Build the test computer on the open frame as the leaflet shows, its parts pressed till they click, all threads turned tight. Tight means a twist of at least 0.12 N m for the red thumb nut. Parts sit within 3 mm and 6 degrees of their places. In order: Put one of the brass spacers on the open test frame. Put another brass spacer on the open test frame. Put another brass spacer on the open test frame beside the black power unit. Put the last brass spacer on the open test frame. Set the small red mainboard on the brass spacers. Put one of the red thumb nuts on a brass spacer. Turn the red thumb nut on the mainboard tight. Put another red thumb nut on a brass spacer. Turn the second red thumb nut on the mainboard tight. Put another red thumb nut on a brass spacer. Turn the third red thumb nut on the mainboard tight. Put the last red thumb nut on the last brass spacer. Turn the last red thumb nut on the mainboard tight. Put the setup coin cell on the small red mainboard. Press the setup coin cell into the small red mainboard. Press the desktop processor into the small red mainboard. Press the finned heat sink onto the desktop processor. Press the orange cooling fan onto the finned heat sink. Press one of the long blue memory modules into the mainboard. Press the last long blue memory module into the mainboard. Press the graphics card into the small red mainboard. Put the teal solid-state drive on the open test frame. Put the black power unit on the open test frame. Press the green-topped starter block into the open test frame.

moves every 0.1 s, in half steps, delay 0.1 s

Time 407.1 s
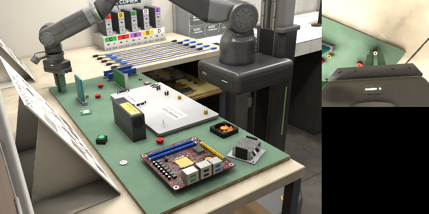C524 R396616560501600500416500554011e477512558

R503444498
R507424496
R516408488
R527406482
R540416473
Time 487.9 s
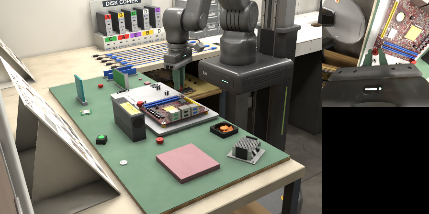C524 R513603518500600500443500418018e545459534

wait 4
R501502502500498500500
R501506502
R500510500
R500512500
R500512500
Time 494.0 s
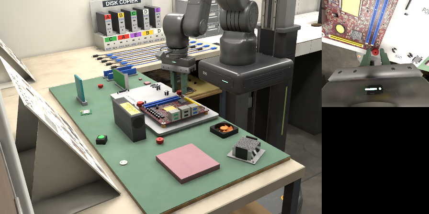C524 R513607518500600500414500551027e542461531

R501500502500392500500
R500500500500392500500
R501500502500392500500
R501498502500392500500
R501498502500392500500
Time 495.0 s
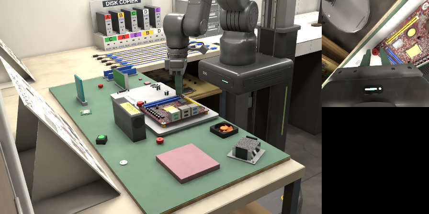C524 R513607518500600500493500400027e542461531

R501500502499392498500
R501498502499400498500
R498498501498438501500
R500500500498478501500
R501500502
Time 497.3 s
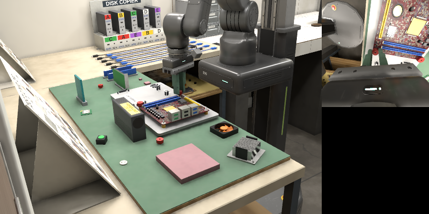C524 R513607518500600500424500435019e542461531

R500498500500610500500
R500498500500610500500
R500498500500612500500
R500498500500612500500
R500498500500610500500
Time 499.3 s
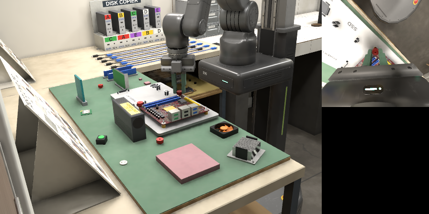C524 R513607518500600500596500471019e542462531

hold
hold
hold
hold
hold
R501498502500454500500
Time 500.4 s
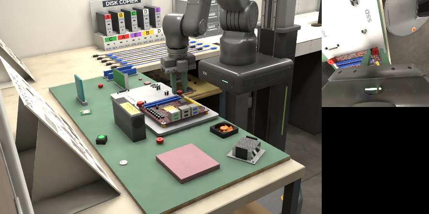C524 R513607518500600500590500544027e542462531

R501498502500390500500
R501498502500390500500
R501500502500388500500
R501500502500390500500
R501500502500390500500
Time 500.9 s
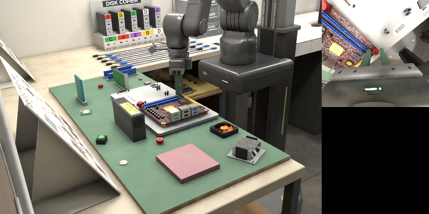C524 R513607518500600500507500600027e542461531

R501498502500390500500
R501498502500390500500
R501500502500388500500
R500500500500388500500
R500498500500390500500
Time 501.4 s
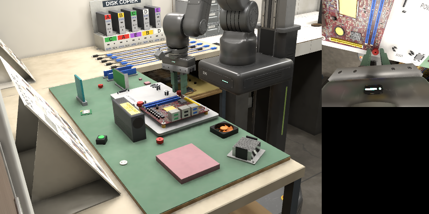C524 R513607518500600500417500556027e542461531

R501498502500390500500
R501500502500390500500
R501500502500390500500
R501498502500390500500
R501498502500388500500
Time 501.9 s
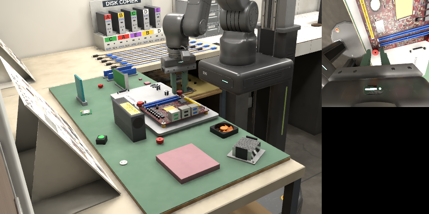C524 R513607518500600500409500458027e542462531

R501500502500388500500
R500500500498390501500
R500498500498390501500
R499498503500390500500
R501500502500390500500
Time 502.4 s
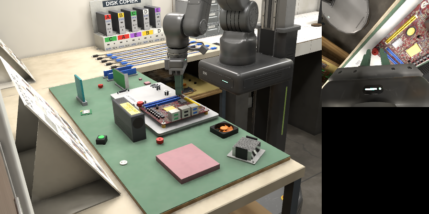C524 R513607518500600500491500400027e542461531

R501500502500390500500
R501498502500396500500
R501498502500436500500
R501500502500478500500
R501500502
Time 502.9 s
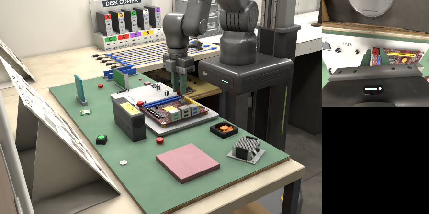C524 R513607518500600500566500424027e542461531

R501500502500500500473
hold
hold
hold
R500498500
hold
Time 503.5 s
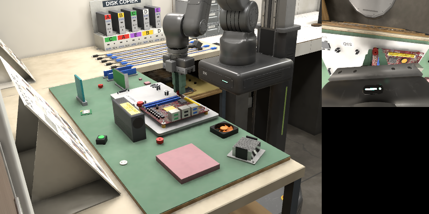C524 R513607518500600500566500425017e542462531

hold
hold
R500498500498546501500
R500498500498592501500
R500498500500610500500
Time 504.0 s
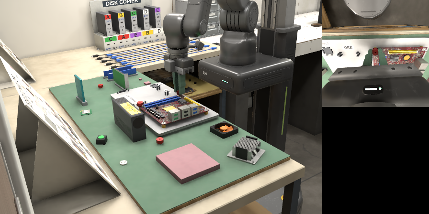C524 R513607518500600500547500411017e542462531

R500498500500610500500
R500498500500610500500
R500498500498610501500
R501498502498610501500
R501498502500612500500
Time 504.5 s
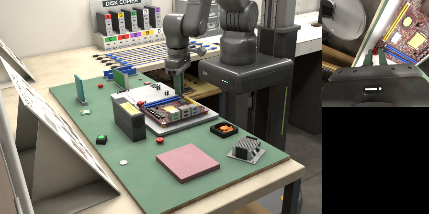C524 R513607518500600500448500415017e542462531

R501498502500612500500
R501498502500610500500
R501498502500610500500
R501498502500610500500
R501498502500610500500
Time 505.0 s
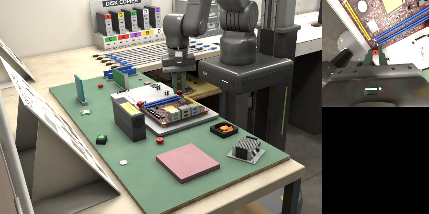C524 R513607518500600500400500502017e542462531

R501498502500612500500
R501498502500612500500
R501498502500610500500
R501498502500610500500
R501498502500610500500
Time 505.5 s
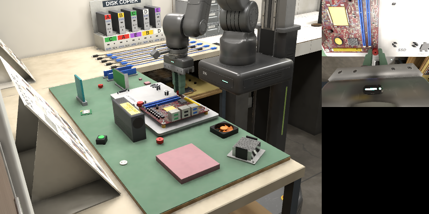C524 R513607518500600500451500587017e542462531

R501498502500612500500
R501498502500612500500
R501498502500610500500
R501498502500610500500
R501498502500610500500
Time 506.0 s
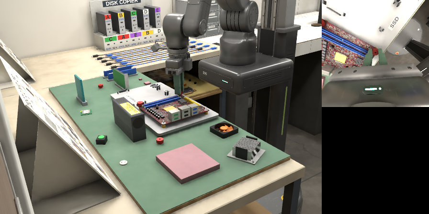C524 R513607518500600500560500580017e542462531

R501498502500610500500
R501498502500612500500
R500498500500612500500
R500498500500610500500
R500496500500602500510
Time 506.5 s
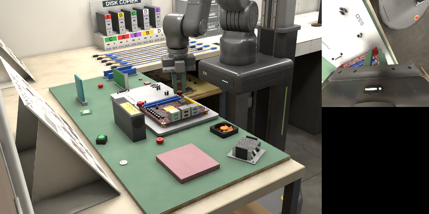C524 R513607518500600500600500499017e542462531

R500496500500564500500
R500496500500524500500
hold
hold
R501500502
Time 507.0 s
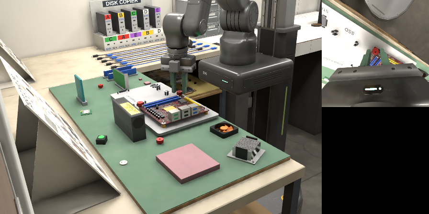C524 R513607518500600500592500461027e542461531

hold
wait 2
R501498502500454500500
R501498502500406500500
R501500502500390500500
R501500502500390500500
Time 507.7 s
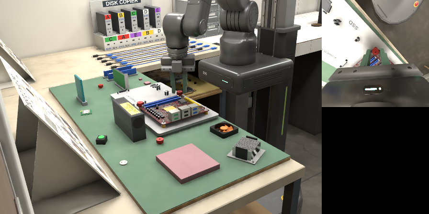C524 R513607518500600500600500494027e542461531

R501498502500390500500
R501498502500390500500
R501500502500390500500
R501500502500388500500
R501498502500388500500
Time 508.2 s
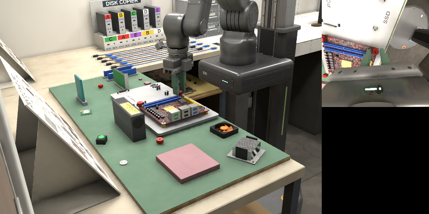C524 R513607518500600500556500583027e542461531

R501498502500390500500
R501500502500390500500
R501500502500390500500
R501498502500390500500
R501498502500390500500
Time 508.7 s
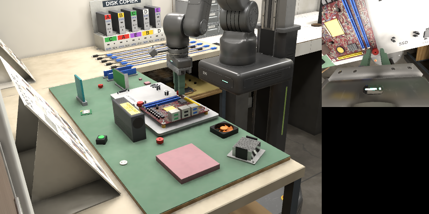C524 R513607518500600500457500590027e542461531

R500500500500390500500
R500500500500390500500
R501498502500388500500
R501498502500388500500
R501500502500390500500
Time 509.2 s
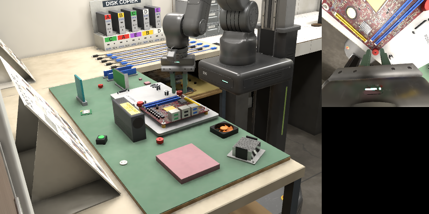C524 R513607518500600500400500508027e542461531

R501500502501390502500
R500498500501390502500
R501498502500390500500
R499500503500390500500
R499500503500390500500
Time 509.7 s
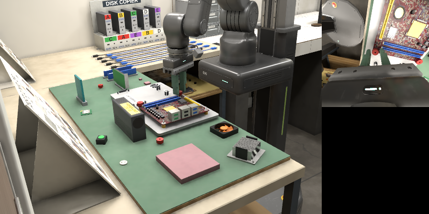C524 R513607518500600500443500418027e542461531

R501500502500388500500
R501498502500388500500
R501498502500390500500
R501498502500398500500
R500500500500436500500
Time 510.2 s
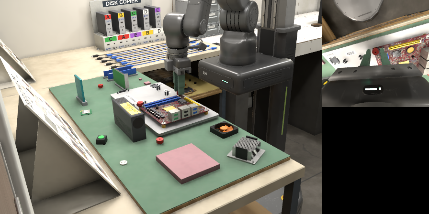C524 R513607518500600500542500409027e542461531

R500500500500476500500
hold
R501498502499500498473
hold
hold
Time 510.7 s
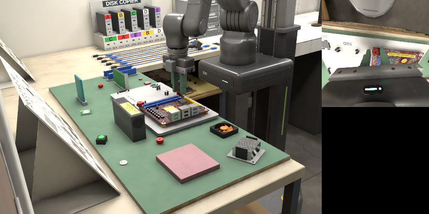C524 R513607518500600500566500425027e542461531

hold
hold
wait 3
R501500502501548502500
R501500502501594502500
R501500502500608500500
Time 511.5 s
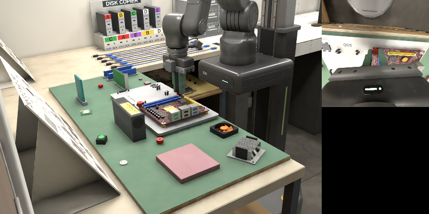C524 R513607518500600500555500417019e542461531

R501500502500610500500
R501500502500610500500
R501500502500610500500
R501500502500612500500
R501500502500612500500
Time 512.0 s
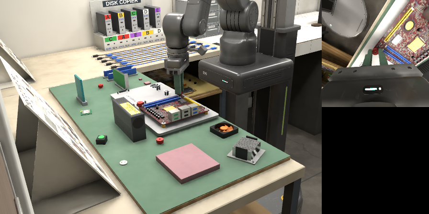C524 R513607518500600500457500410019e542461531

R501500502500610500500
R501500502500610500500
R500500500500610500500
R500500500500610500500
R500500500500612500500
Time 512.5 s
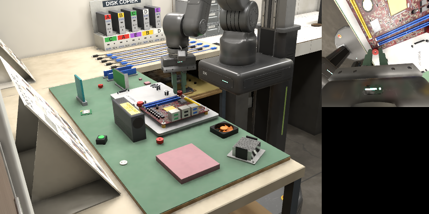C524 R513607518500600500400500492019e542461531

R500500500500612500500
R500498500500610500500
R500498500500610500500
R500498500500610500500
R500498500500610500500
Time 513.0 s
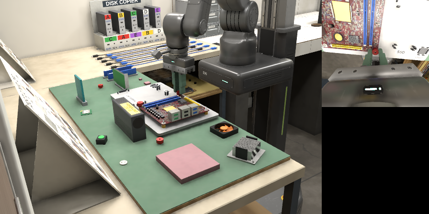C524 R513607518500600500443500582019e542461531

R500498500500612500500
R501498502500612500500
R501498502500610500500
R501498502500610500500
R501498502500610500500
